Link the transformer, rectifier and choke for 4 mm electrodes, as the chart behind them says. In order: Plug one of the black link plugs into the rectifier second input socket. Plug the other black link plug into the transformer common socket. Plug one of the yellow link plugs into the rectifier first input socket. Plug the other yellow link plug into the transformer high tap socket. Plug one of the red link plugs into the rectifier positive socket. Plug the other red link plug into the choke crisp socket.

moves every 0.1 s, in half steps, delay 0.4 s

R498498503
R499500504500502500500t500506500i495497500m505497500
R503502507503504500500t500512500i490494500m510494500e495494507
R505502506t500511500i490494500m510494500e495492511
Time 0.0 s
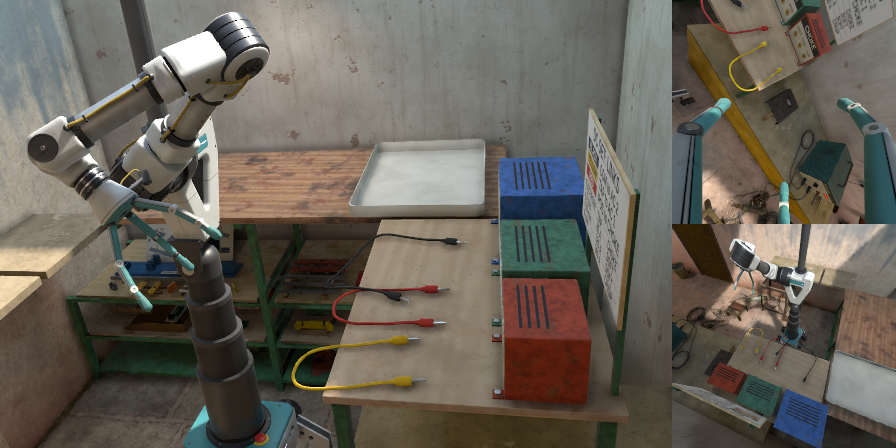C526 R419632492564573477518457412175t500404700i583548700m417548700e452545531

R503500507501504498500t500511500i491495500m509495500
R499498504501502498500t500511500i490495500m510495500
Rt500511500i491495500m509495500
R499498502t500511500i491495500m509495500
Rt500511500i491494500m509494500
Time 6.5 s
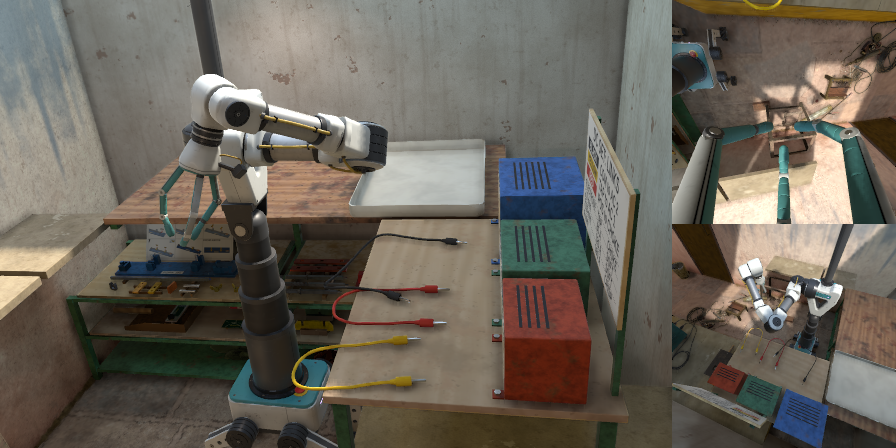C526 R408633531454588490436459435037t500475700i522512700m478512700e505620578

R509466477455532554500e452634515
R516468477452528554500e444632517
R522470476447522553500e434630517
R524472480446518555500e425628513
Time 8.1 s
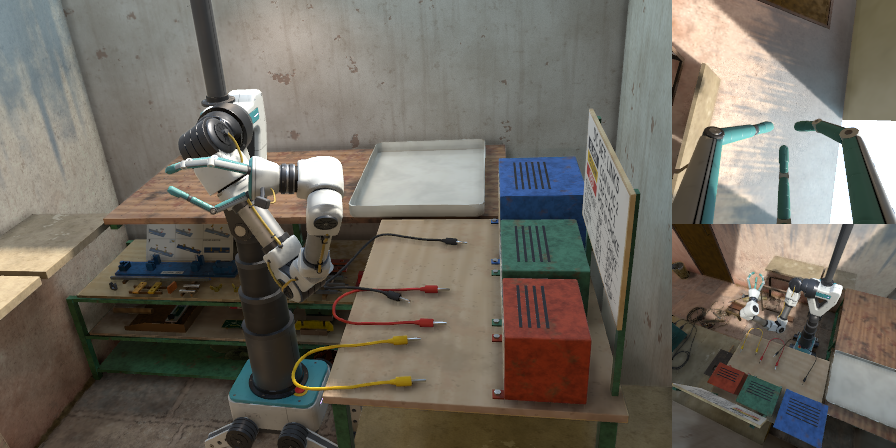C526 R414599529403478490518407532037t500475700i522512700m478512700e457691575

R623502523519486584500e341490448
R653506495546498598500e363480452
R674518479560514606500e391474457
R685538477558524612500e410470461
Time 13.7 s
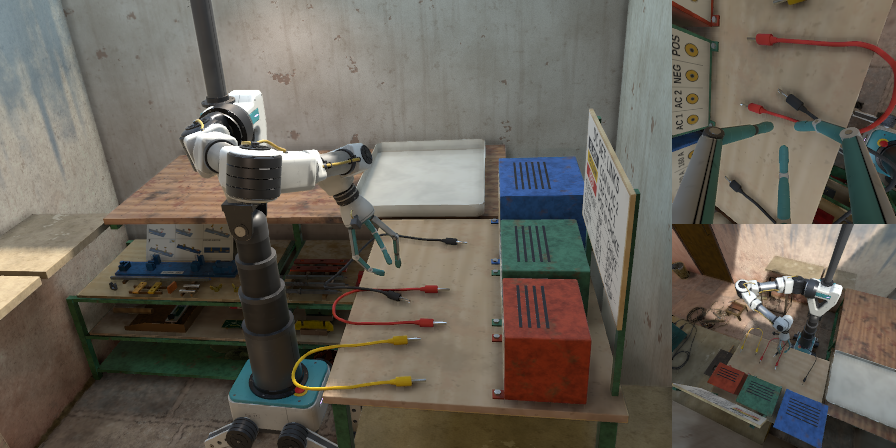C526 R514697589540591493422538550037t500475700i522512700m478512700e453598519

R501484478487506498500
R502486484490504497500
R503488490491504499500
R500492493
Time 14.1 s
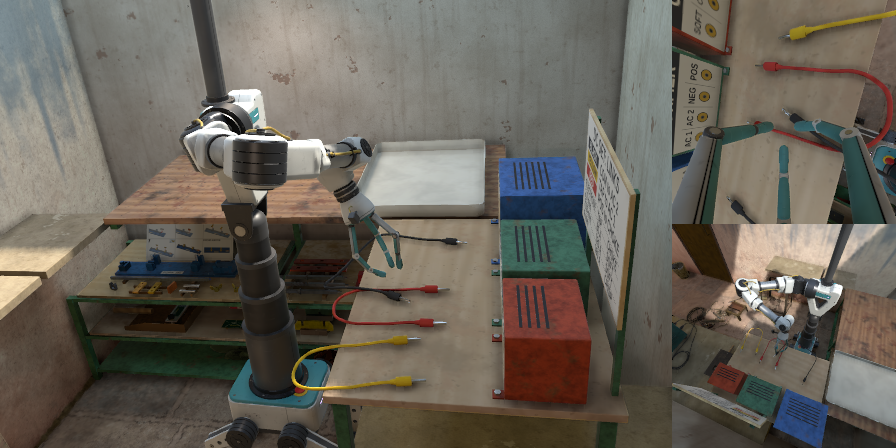C526 R515693581541589479426546550037t500475700i522512700m478512700e457592521

hold
R499496502498500499500
R499498502
hold
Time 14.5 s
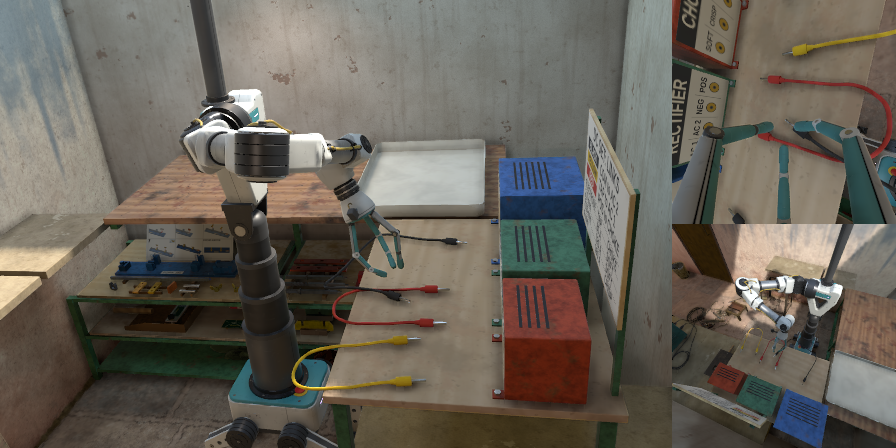C526 R516692578541587473428549549037t500475700i522512700m478512700e458591522

hold
R498498503
hold
hold
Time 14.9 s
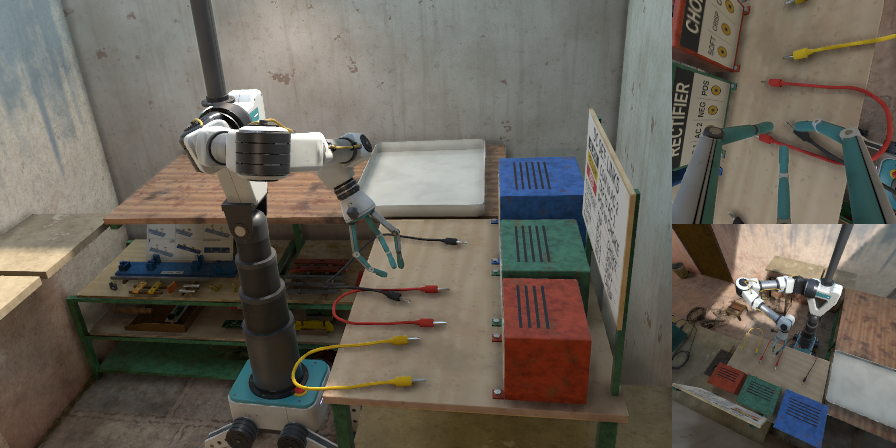C526 R516691577541587472429550549037t500475700i522512700m478512700e458590522

R497496508
hold
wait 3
R497518505
R497542505e512518501
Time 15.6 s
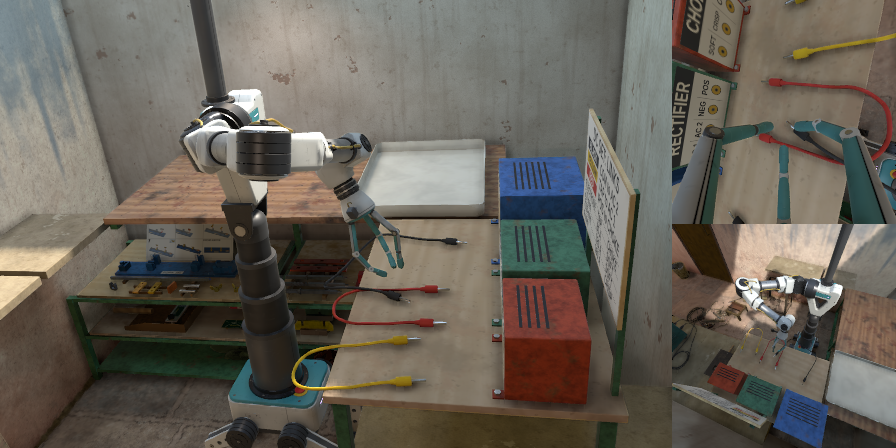C526 R516691578541587472428550549037t500475700i522512700m478512700e459590523

R495570504
R498582503
R498574503
R498554503
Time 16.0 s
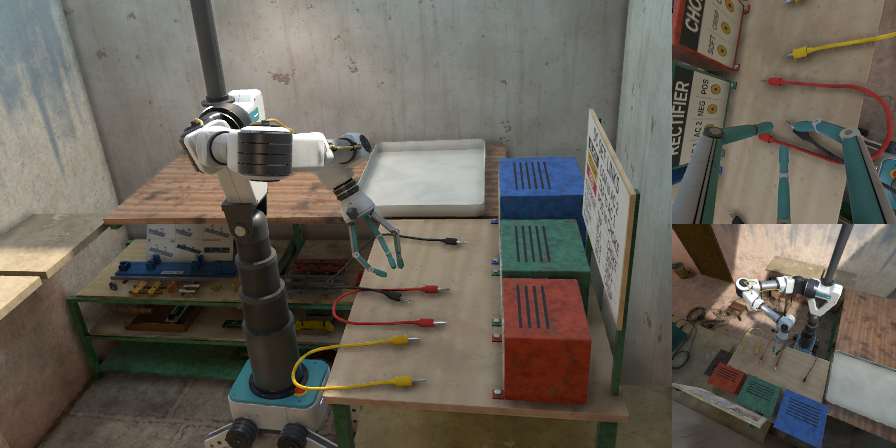C526 R515692578541587472428550549037t500475700i522512700m478512700e459591523

R495536497
R490524490e490510493
R484512481
R480504476
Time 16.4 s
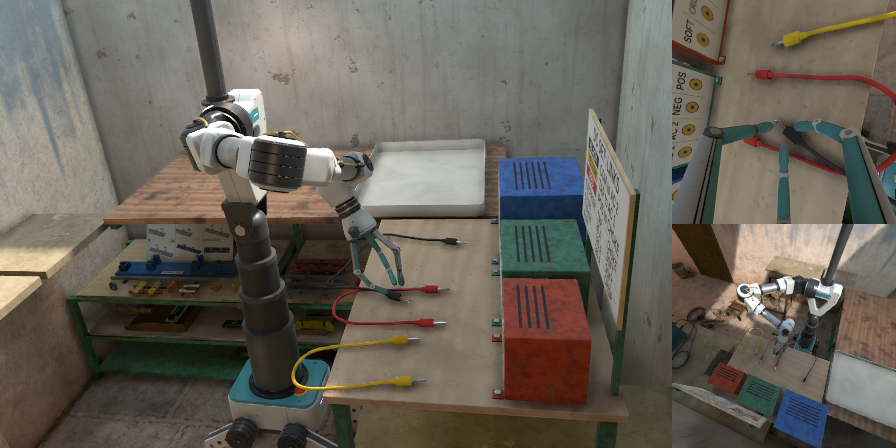C526 R515705578541587472428550549037t500475700i522512700m478512700e464597524

R476498478498500496500
R476494485493500493500m502501500
R473490503487500484500m505503500
R471484521483500478500
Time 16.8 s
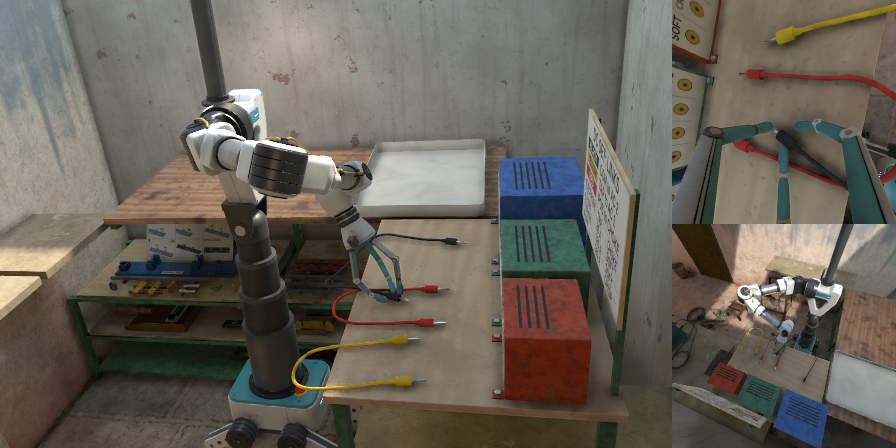C526 R514709576541587472428550549038t500475700i522512700m477512700e464600524

R474480530483500476500m505503500
R481478531486500478500m501500500
R488484521490500483500m499499500
R494490513494500491500
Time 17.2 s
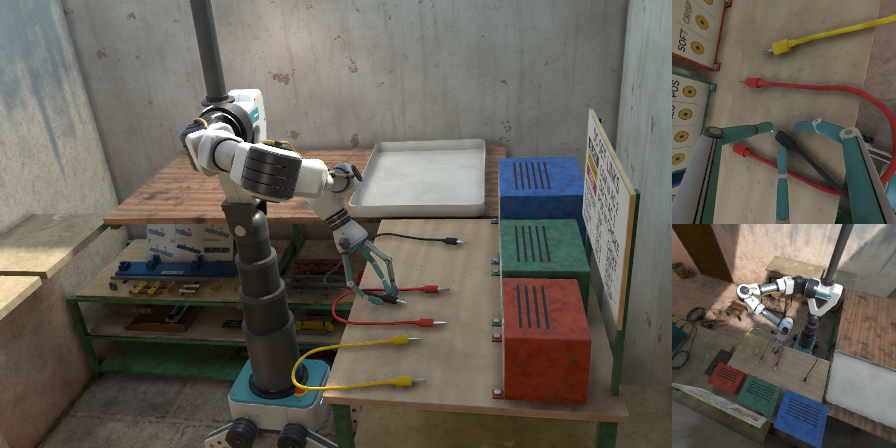C526 R510708574546583469431556547038t500475700i522512700m477512700e461600522

hold
hold
R498498503
hold
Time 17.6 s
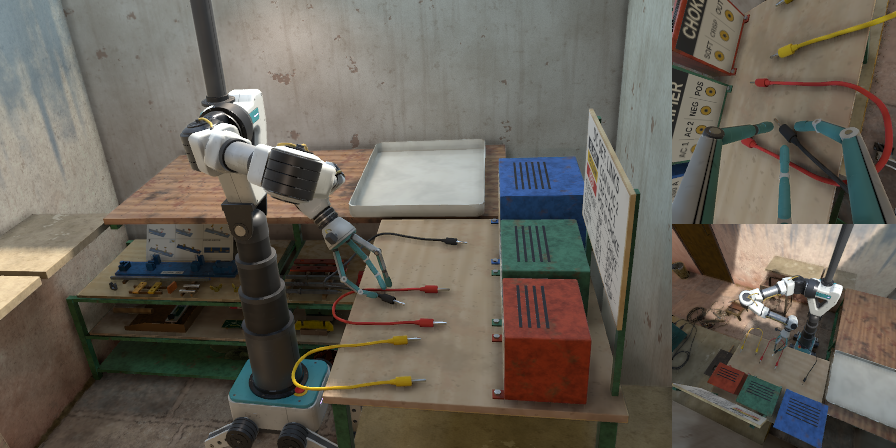C526 R508705577555575463438566542037t500475700i522512700m479513700e469605527

hold
R504504505500504500500e507498505
R510512510500506500500
R514524508500506500500
R513532502t500502500i498499500m502499500
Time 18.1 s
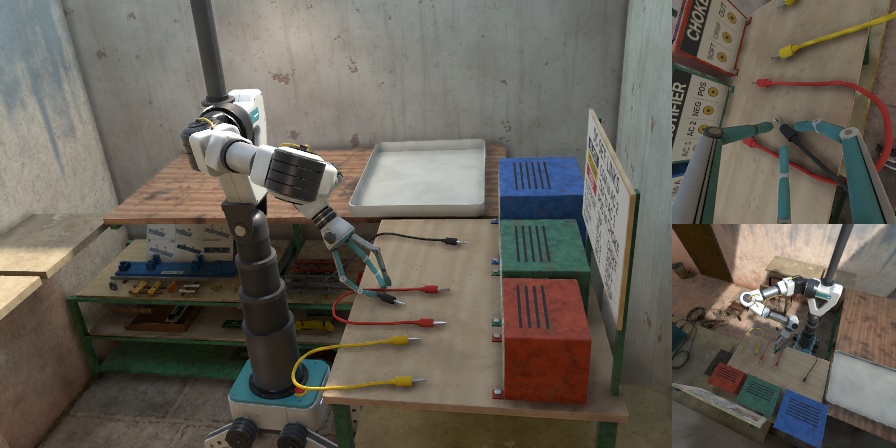C526 R508704578555574462439567542037t500475700i522512700m479513700e471606528

R508534499t500505498i494497498m506496498
R508530496t500502500i498499500m502499500
hold
Rm498501501
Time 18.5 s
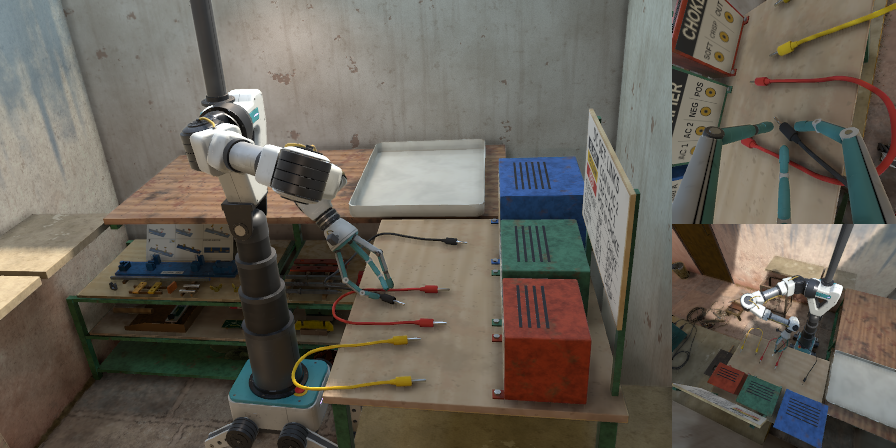C526 R510708578554574461440567544036t500475700i521512700m479513700e474608530

R499502502
Rt500503500i498500501m502499501
Rt500505500i496499501m504499501
Rt500505500i496499500m504499500
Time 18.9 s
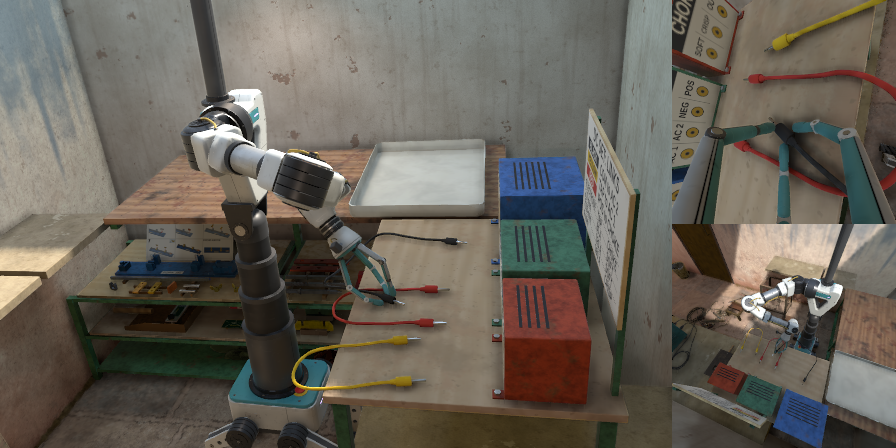C526 R511712577554574461440567544030t500477700i519510699m482510699e474610530

Rt500505500i495498500m505499500
Rt500506498i492497497m508496497
Rt500507497i491496497m509495497
R500496503t500510497i489494496m511494496
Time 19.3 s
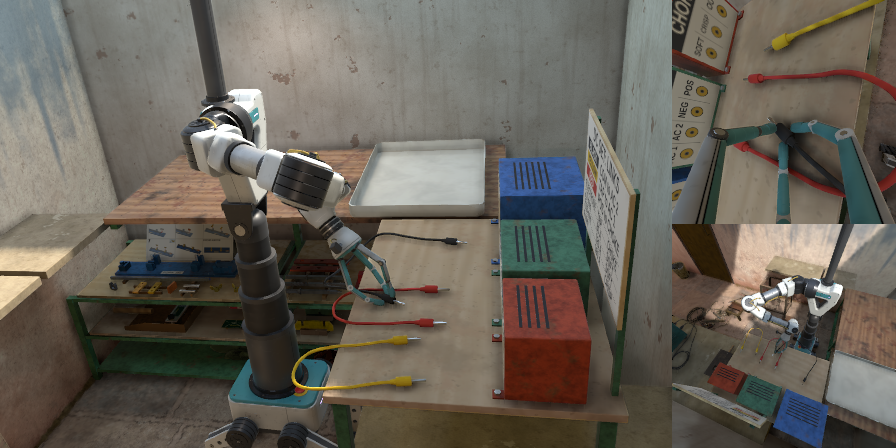C526 R511712577554574461440567544023t500481700i516508700m485508700e474610530

R507482507500496500500t500510497i488494496m512494496
R518466515498492499500t500511497i487493495m514493495e500468500
R542450527498486496500i485492495m515491495
R564446541496482495500t500511497i484491494m516490494
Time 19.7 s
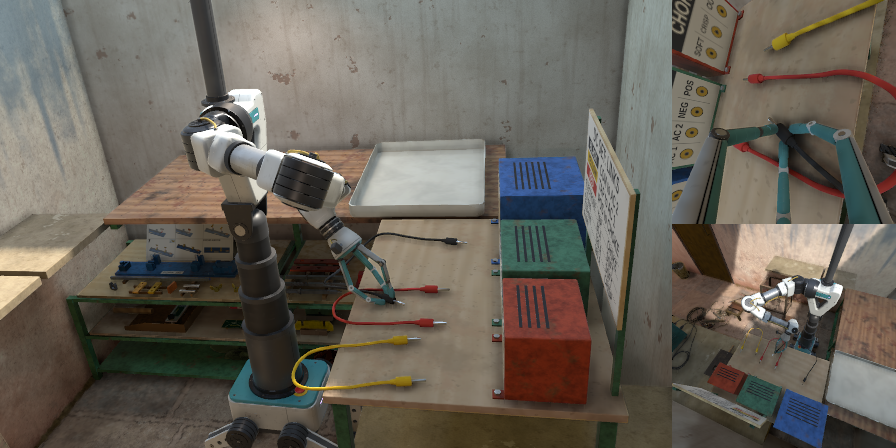C526 R511712577554574461440567544019t500483699i514507699m486507699e474610530

R587454554497478493500t500512496i482490493m518490493
R601468562497476493500t500513495i481489492m519489492e532470530
R612478560497474493500t500514495i480489491m521489491e531474532
R617484549497474493500t500515495i478488491m522488491e523476526
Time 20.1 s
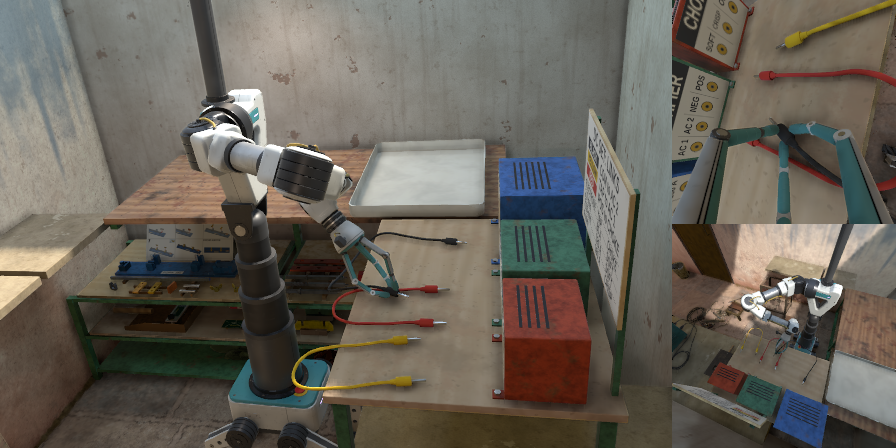C526 R517706581558573464438568539018t500485699i514507699m487507699e475605532

R621488522497474493500t500515495i476487490m523487490e503476507
R621492492497474493500t500516494i475487489m524486489e482480485
R614496468497474493500t500517494i474486488m526485488e470482474
R604496454499476494500t500518494i473485488m527485488e463486466
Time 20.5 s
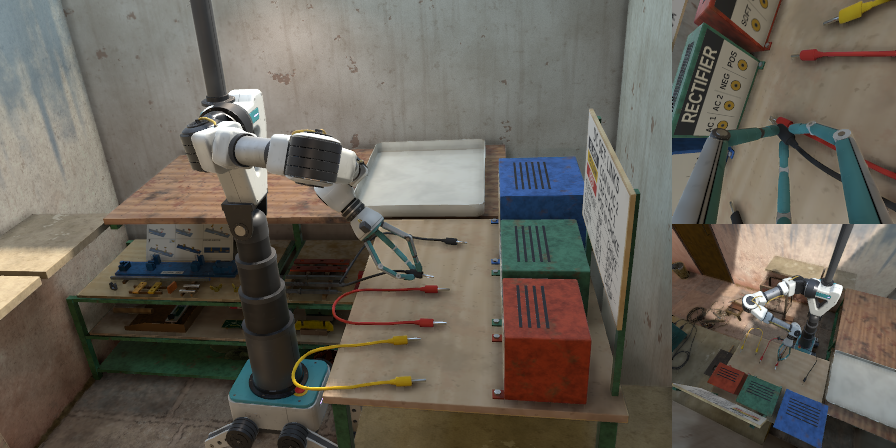C526 R532702589564571470436571531017t500486698i514507699m487507699e480601536

R586500455499480494500t500519494i471485487m529484487e471492475
R567500464499484494500t500520493i470484486m530484486
R539502479
R521500491i471485487m529484486
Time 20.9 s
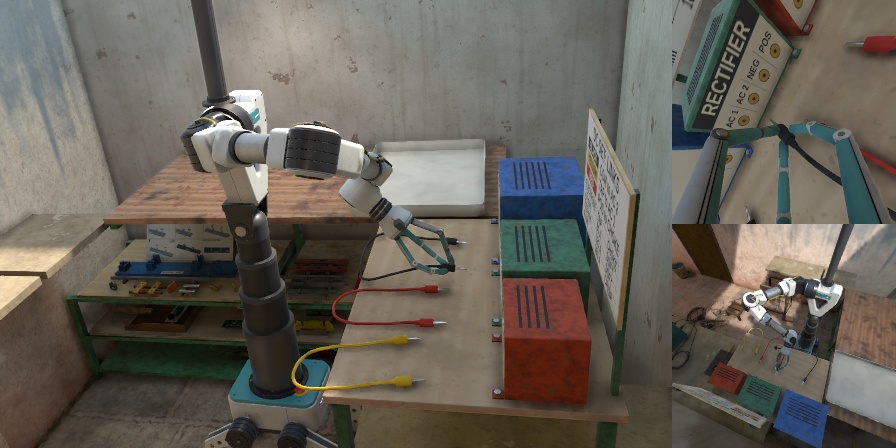C526 R554701587570568479435573519016t500486698i513507699m487507699e478597535

hold
Rt500518494m528485487
hold
Ri472486487
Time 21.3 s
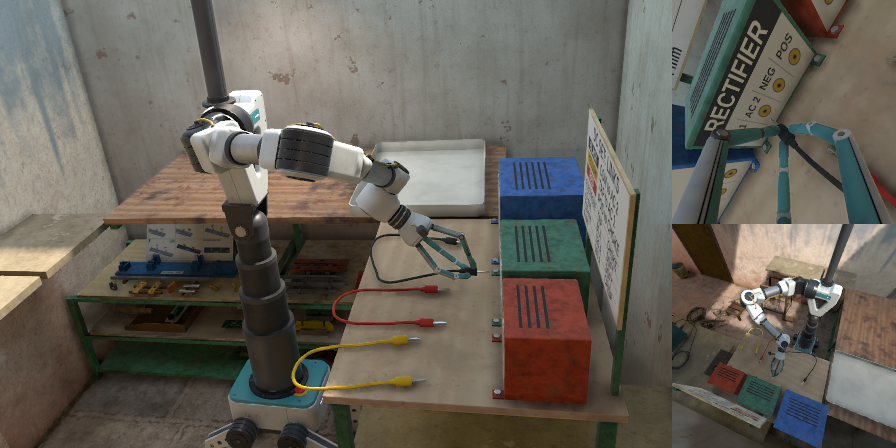C526 R563702582573566484435575515016t500486698i513507699m487507699e476597533

Rt500517494
Rm528486487
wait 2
R504498501
R513500499500498497500
R517500497498498496500
R518500498499498494500
R517500497
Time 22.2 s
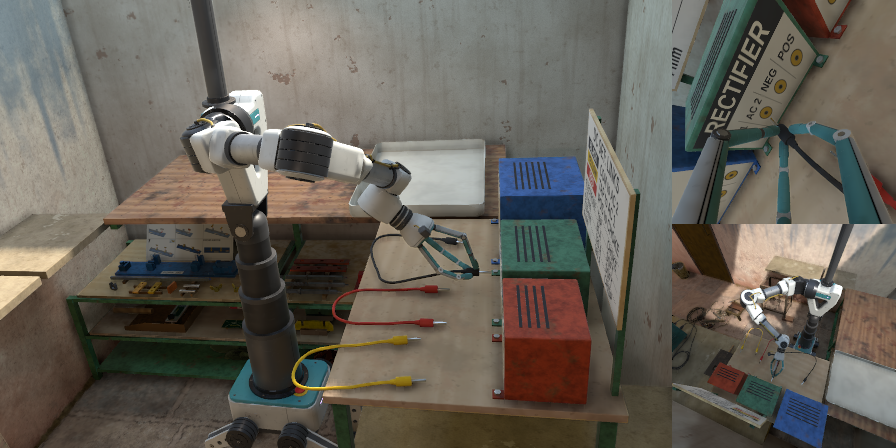C526 R564702582573566484435575514016t500486698i513507699m487507699e476597533

R517498500500500497500
R518496498
R518496498
R524498497i471487487m529486486e507494507
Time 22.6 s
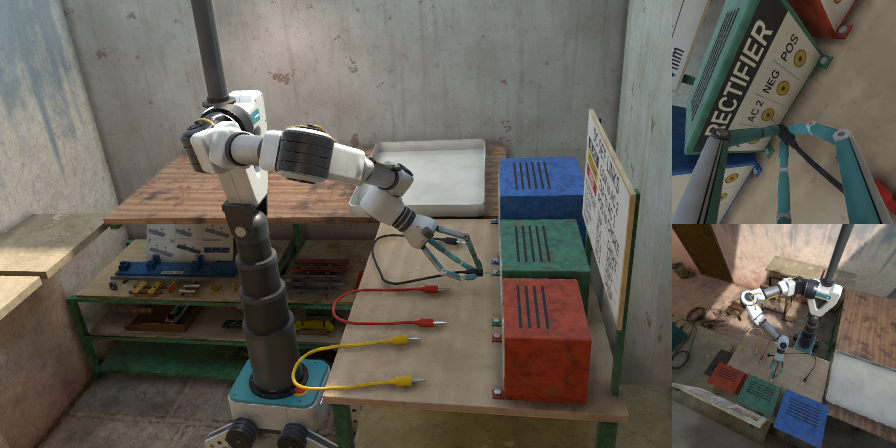C526 R566702581574565484436576513016t500486698i513507699m487507699e476598533

R527498497t500520492i467484484m533483483
R531496498t500524491i462481481m538481480
R532494496t500524491i461480480m539480479
R536492494
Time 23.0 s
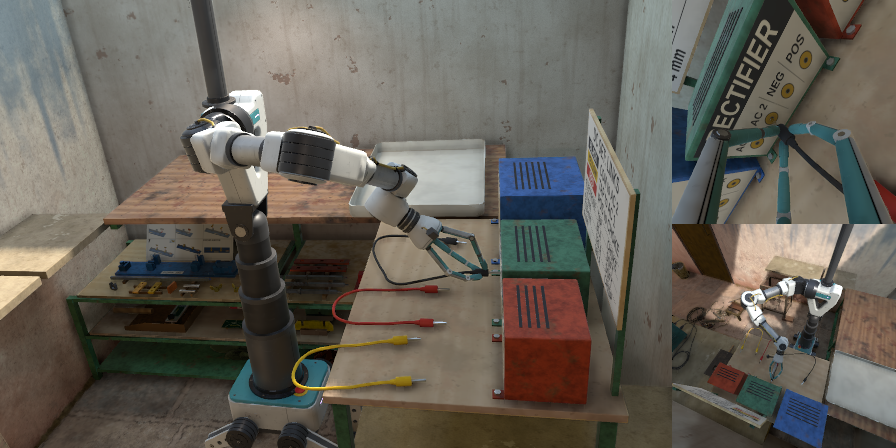C526 R570702580575564484437577513016t500486698i513507699m487507699e477599534

R538492495
R541492494t500521492i463478480
R540494496
R530494496
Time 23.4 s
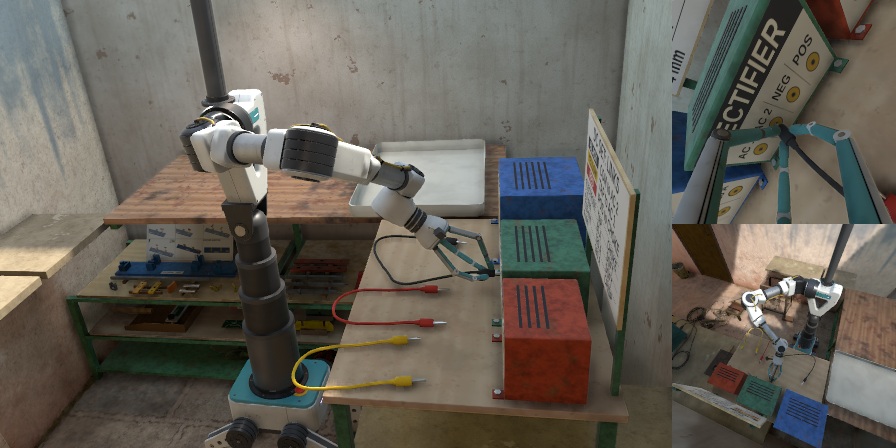C526 R574702580575564484437577513015t500488698i513508699m487508699e479598536

R524494497t500523490m536476480
R512496501e500500500
R498500503e498498499
R492500504e495504494
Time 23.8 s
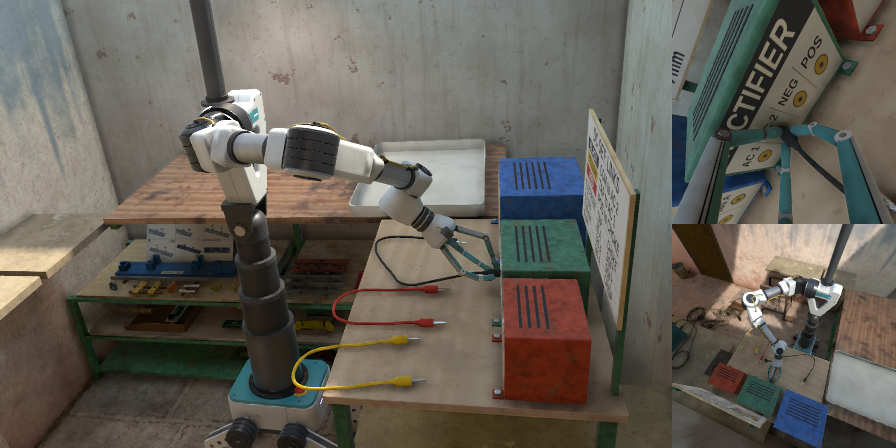C526 R577702579574565484437576514015t500491697i513510699m488510699e480598537

R489500505e493502493
Ri463477481m536477481e495504494
hold
Rt500524489i463479481m536480481
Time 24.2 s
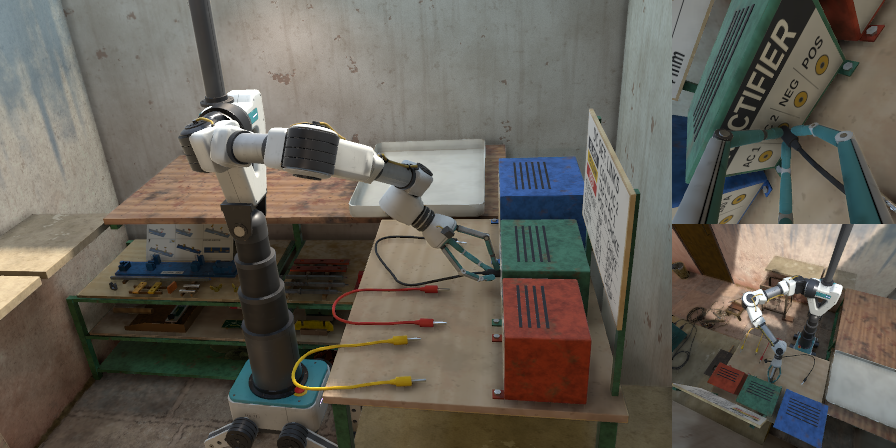C526 R577702579574565484437576514015t500491696i513511699m488511699e480598537

hold
hold
Rt500513495i480489492m519490492
Rt500499500i500500501m500500501
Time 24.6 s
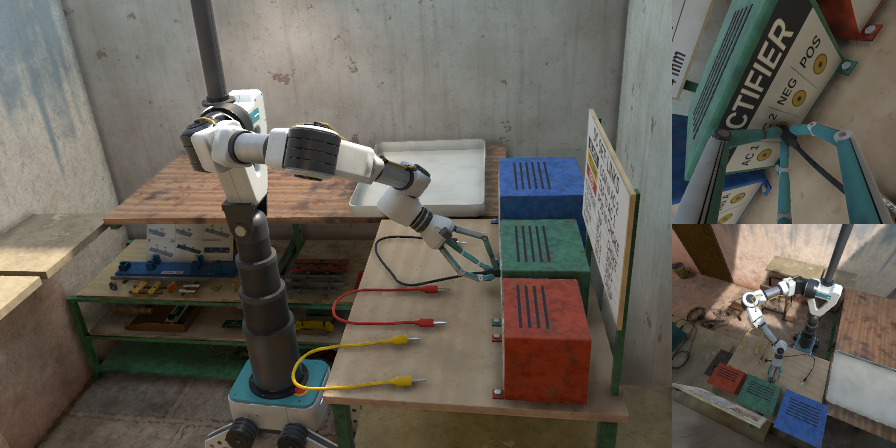C526 R577702579575564484437577513014t500490697i513509699m488508699e479598536

Ri501500500m499500500
Rt500499500i501501500m499500500
R498498503t500499500i501501499m499500499
hold
R489490505500502500500t500495500i503502500m496503500
R478474507500504500500t500491501i505503500m494504500
R464458523500508503500t500491502m494503500
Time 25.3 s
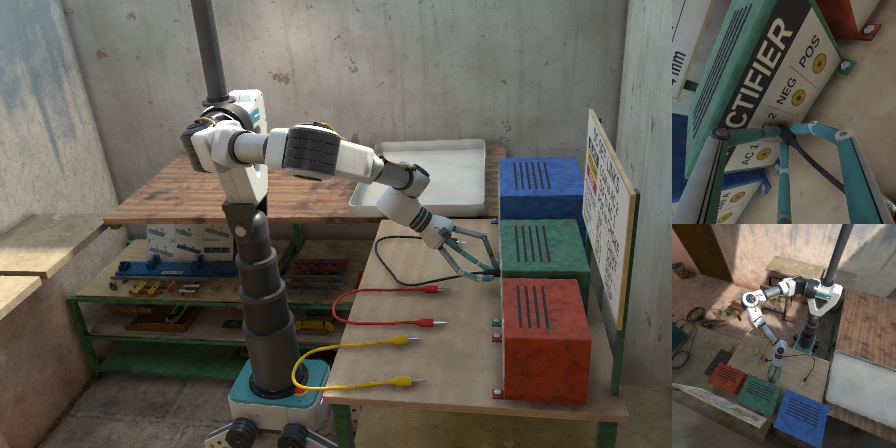C526 R576702579575564484437577513021t500486697i517510699m485509699e479598536

R451448551500512503500e510470517
R449456586501514506500t500497501i501500500e534476541
R454474617501516506500e561490570
R464490634501516506500e576506590
R468502642501518506500e583518608
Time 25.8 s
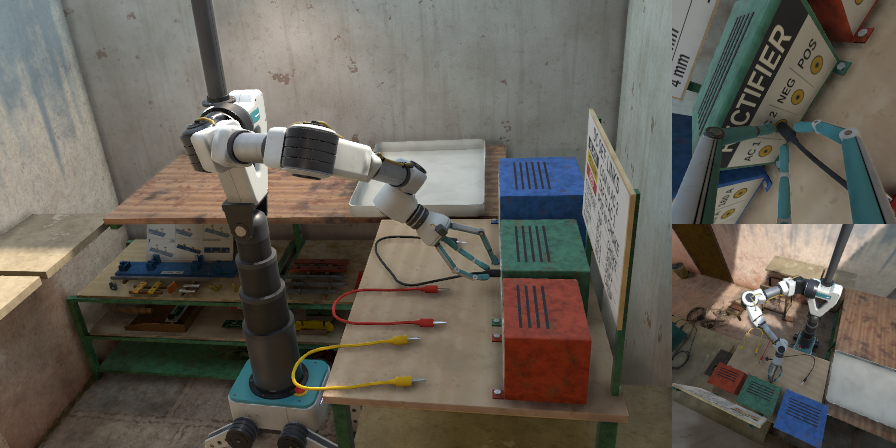C526 R574699580575564483437577515034t500478698i521513699m480512699e478596536

R472504644501518506500e580526615
R470506646501516506500e574532621
R470506646501516506500e567534626
R470512643502516504500e557538626
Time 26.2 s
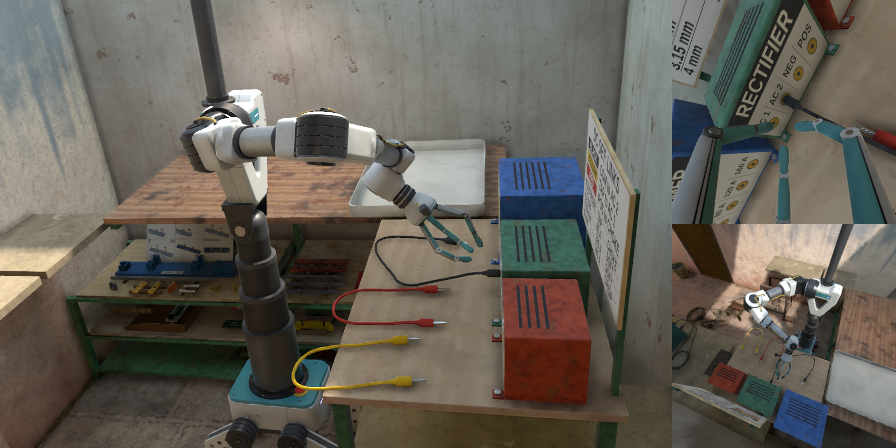C526 R566694596571567478437575521037t500475699i522513699m478512699e487594545

R472520640502516504500e548542632
R472534632502516504500
R477542616502514504500
R481544589500512503500
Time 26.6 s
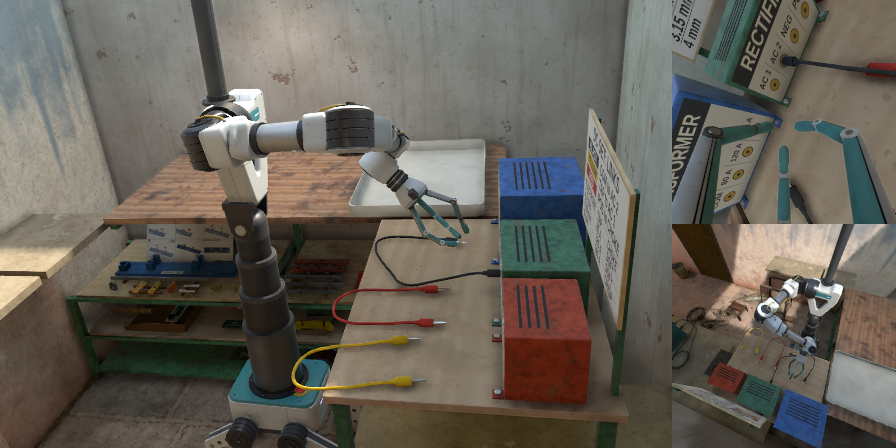C526 R562696621566569471437572528037t500475699i522513699m478512699e502600571

R487534560
R492520531
hold
hold
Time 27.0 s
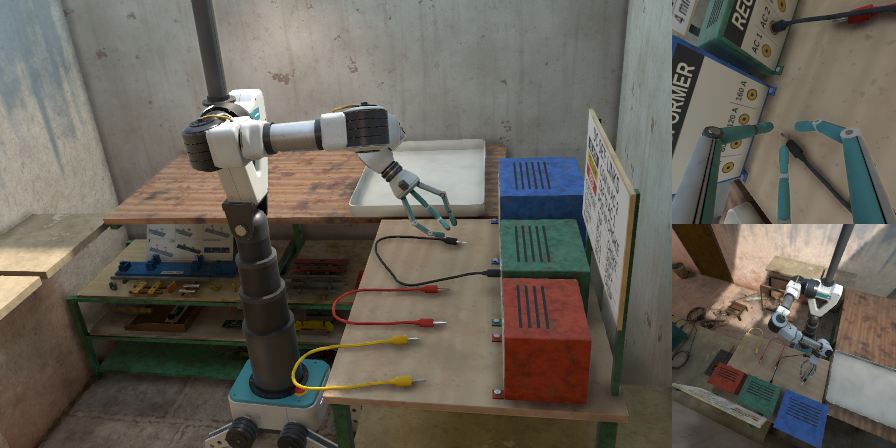C526 R558700640562571466438570534037t500475699i522513699m478512699e508606587

hold
hold
hold
hold
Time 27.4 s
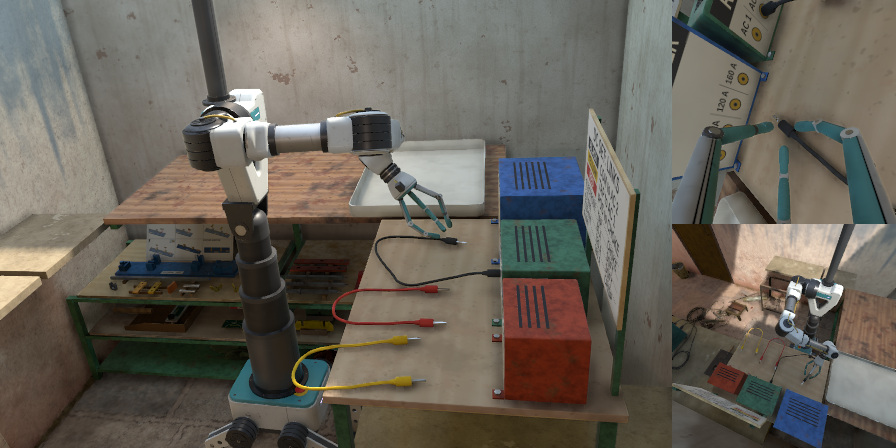C526 R557705647560571464438570536037t500475699i522513699m478512699e509611594

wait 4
R507508497500502500500
R516518494
R520526492
R520528492502502501500t500502500i498499500m502499500
R515528493t500503499i496498499m504498499
R509524494t500511497i487492496m513493496
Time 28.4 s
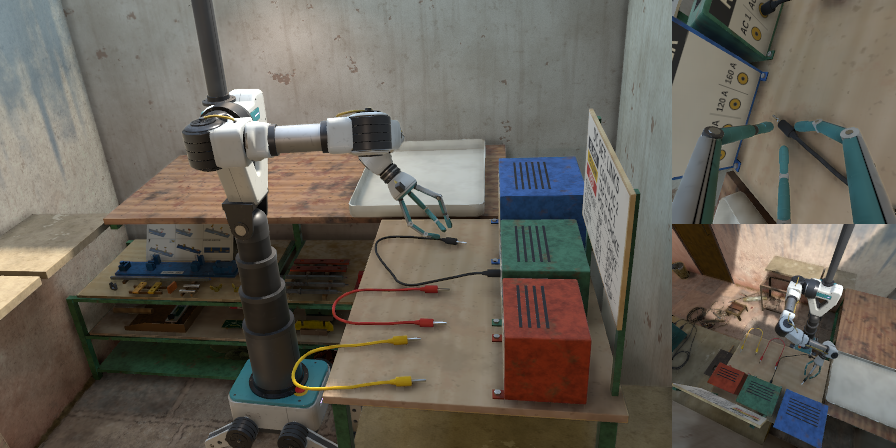C526 R557706647560571464438570536037t500475699i522513699m478512699e509612594

R504516498t500501500i498499500m502499500
Rt500506499i492495498m508496498
Rt500495502i505505503m495504503
Rt500499501i503502502
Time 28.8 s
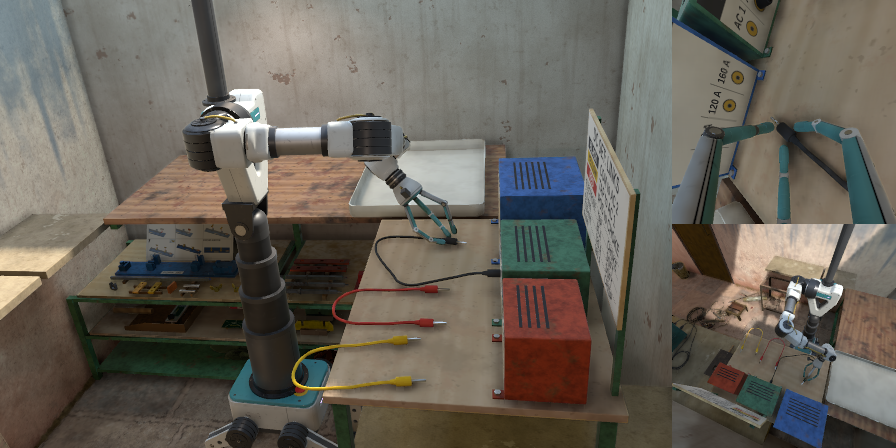C526 R560710645559572464439570537033t500477699i520512699m480511699e509614594

R500500500t500501500i496499499m503499500
Rt500516495i481490493m519490493
Rt500526490i468482485m532483485
R499496504t500519493i475486489m526487489
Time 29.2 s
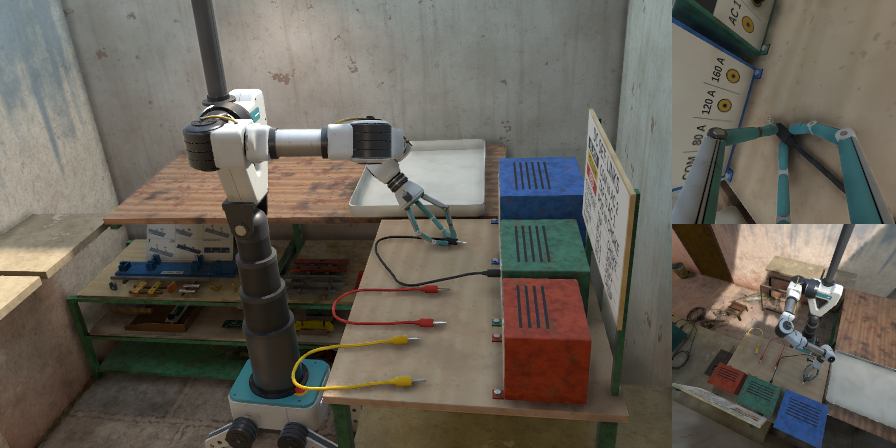C526 R561712645559572464438569537024t500480699i515508699m484508698e509615594

R500482510498496499500t500519493i473487488m527486488
R508466520497490498500t500521492i469486485m531484485
R519450543498482496500t500513496i476490490m524488490
R532446569497476493500
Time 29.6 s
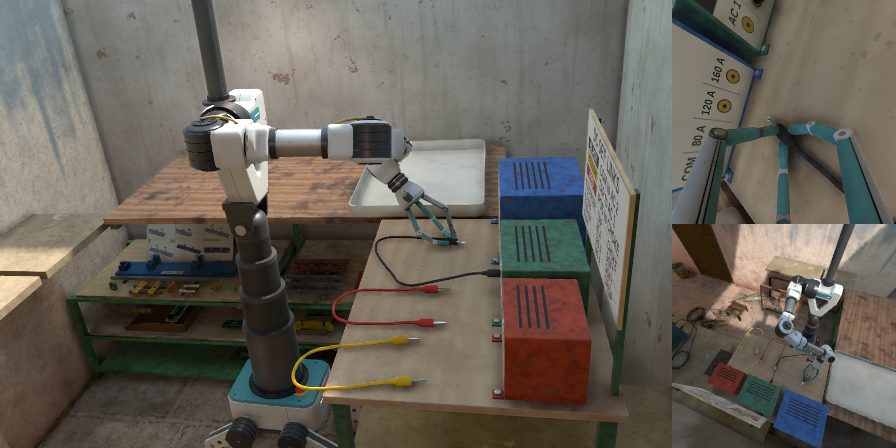C526 R561712645559572464439569537017t500485697i513506698m486506698e509615594

R545456593497472493500e503476554
R553470606497470490500m525489490
R561480594497472490500
R567488572499472492500
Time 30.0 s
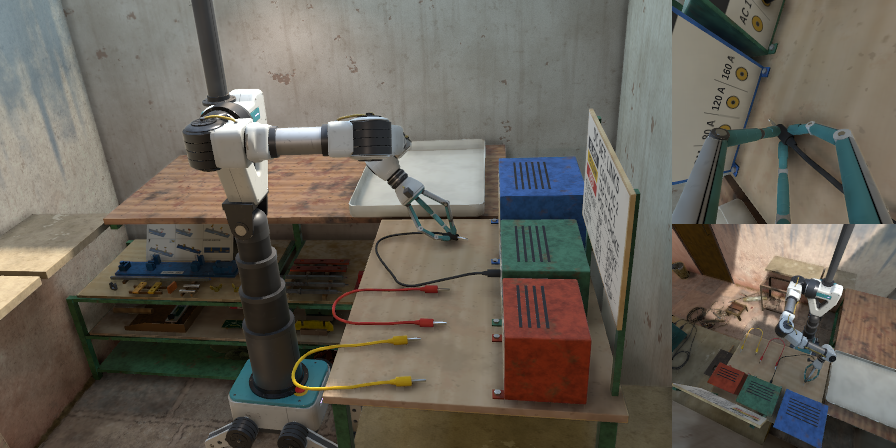C526 R563708647562571466438570534015t500487697i512506698m486506698e509613594

R568494543497476493500i475490490
R561500518499480494500
R541500504i474491489
hold
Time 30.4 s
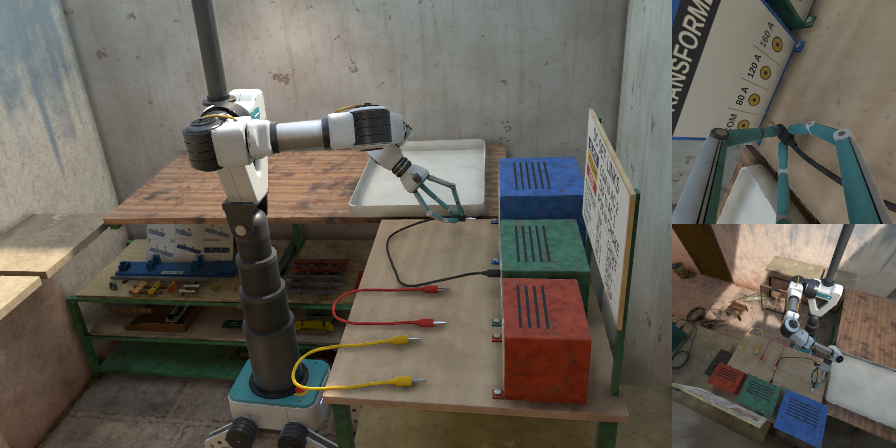C526 R572702663569568475436574523015t500487697i513506698m486507698e509610603

R507498500m526489489
Rt500512496
hold
hold
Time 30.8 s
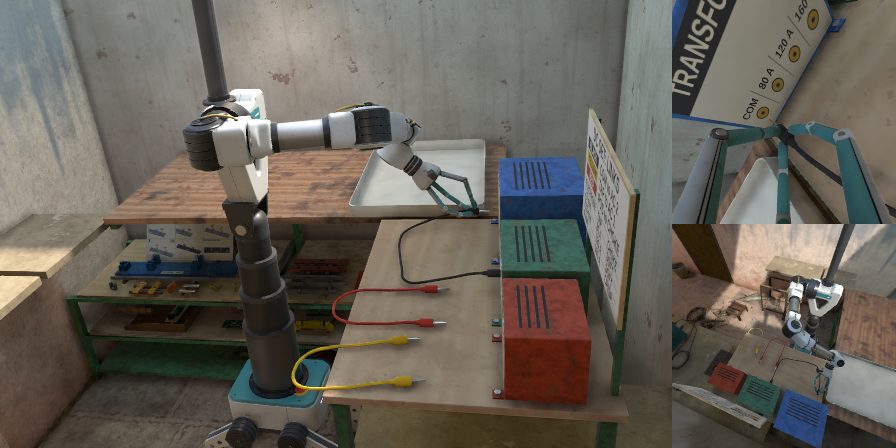C526 R583702668574565483436576515015t500487697i512507698m486507698e509611605

Rm527490489
Ri474491489
hold
Ri473491489
Rt500511497
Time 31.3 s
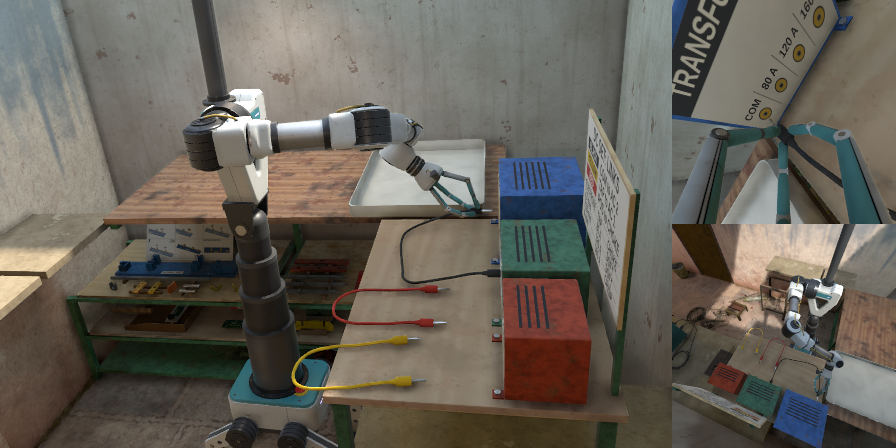C526 R583702668574565483437576514015t500487697i512507698m486507698e509611604

hold
R504498501
R516496499499502502500t500511496
R524496497499504502500i473492488
R524498497
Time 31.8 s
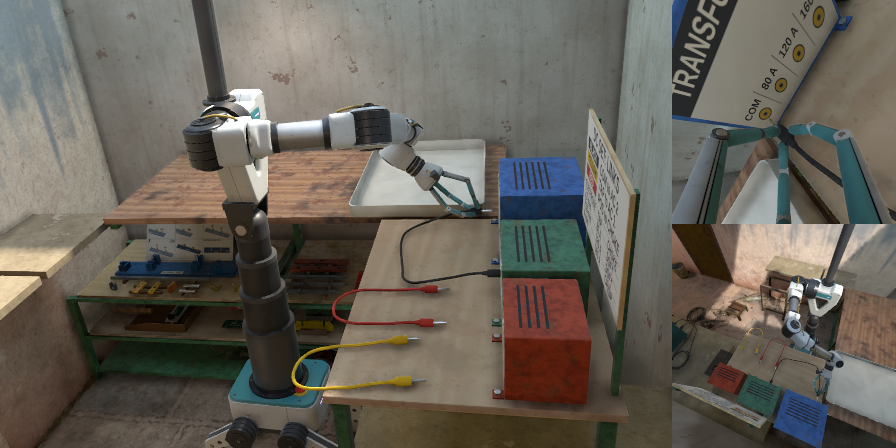C526 R583702668574565483437576514015t500488697i512507698m486507698e509611604

R522498496i472492488m528490488
R520498497
R518498496
R516498499t500510497
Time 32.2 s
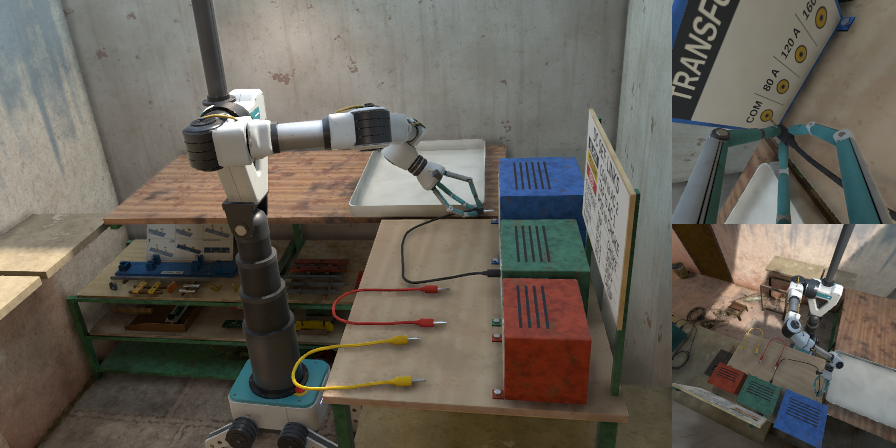C526 R586702667573566482436576515016t500488697i512507698m486507698e509611605

R513498499m528490488
hold
Rm529490488
hold
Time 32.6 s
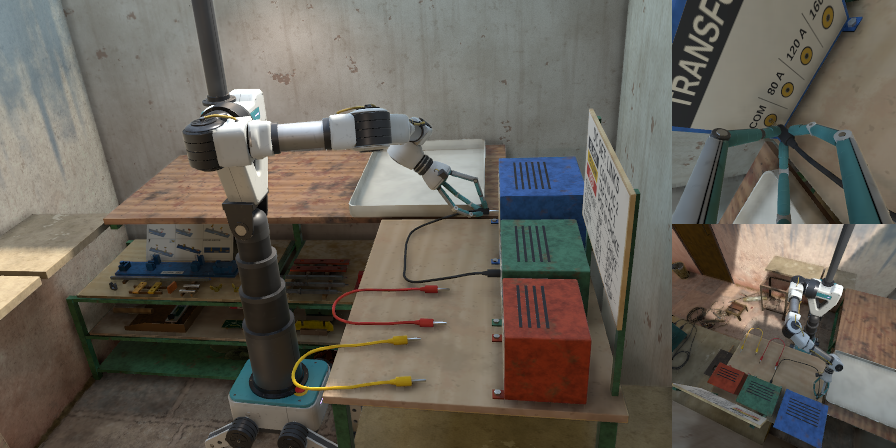C526 R589702667573566482436575515015t500488697i512508698m486508698e509612605

Rt500509497i472491488m529490488
hold
Rt500510497i470490487m531489487
R506496499t500513495i466488484m534487484
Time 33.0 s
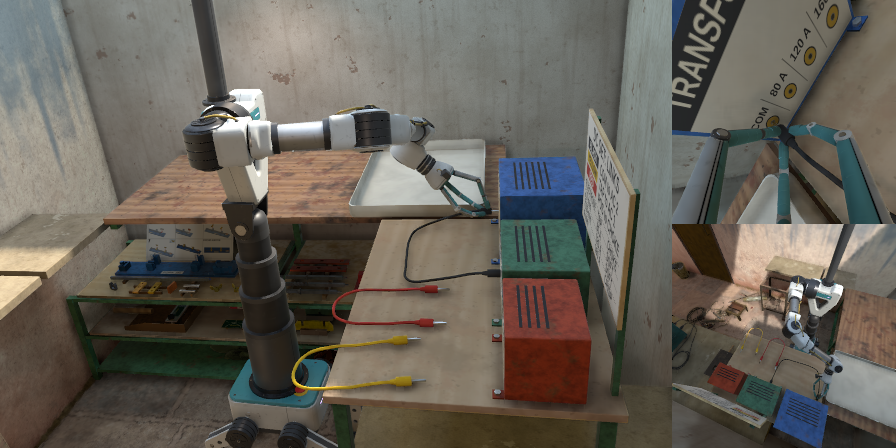C526 R591702666573566482436575515016t500488697i512508698m486508698e509612605

R514494498t500510496i469490486m531489486
R522494496t500513496i466488484m535487484
R529494494t500515494i463486481m538485481
R533494494t500516494i461485480m540484480
R537492492m538484481
R540492492t500513495i462485481m537484482
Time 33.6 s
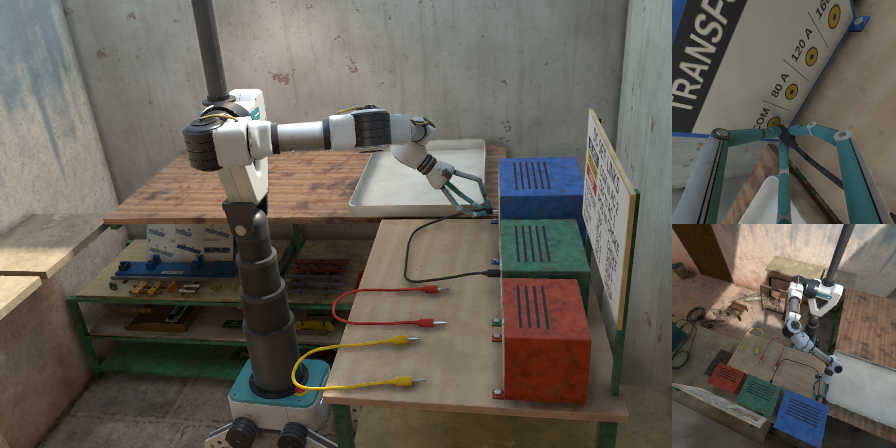C526 R592702666573566482436575515015t500489697i512508698m486508698e509612605

R536494494
R528494495t500511496
R523496495t500515493i467476483m533476483
R510498497
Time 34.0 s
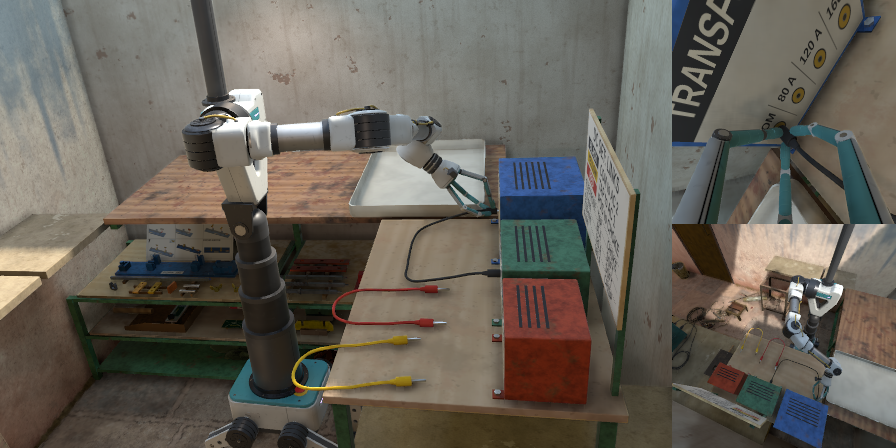C526 R596701665573566482436575515015t500492696i512510698m487511698e509613606

R497500500e500496500
R492502501e500496500
R492500501t500516493m533478483e500496500
R493500503i467480484m533480484e500498500
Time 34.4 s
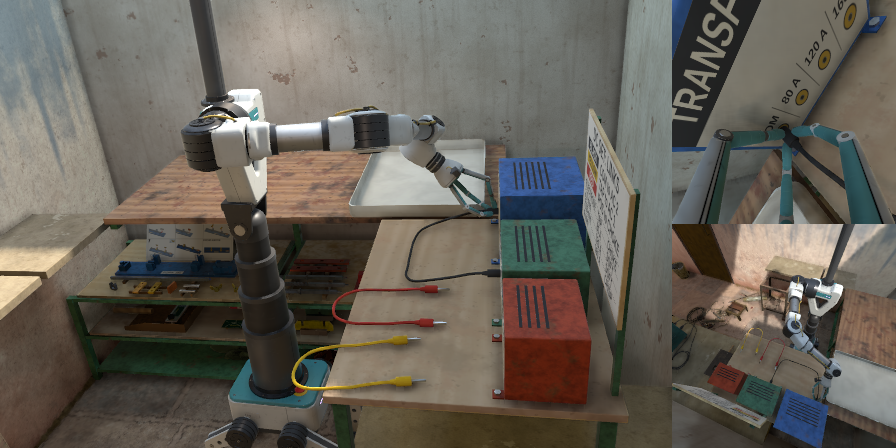C526 R597701665572567482435574515015t500495694i513512698m487513698e509613606

R494498501t500519492i467482484m533482484e500498500
hold
Rt500516494i471485487m529484487
Rt500511496i478489491m522488491
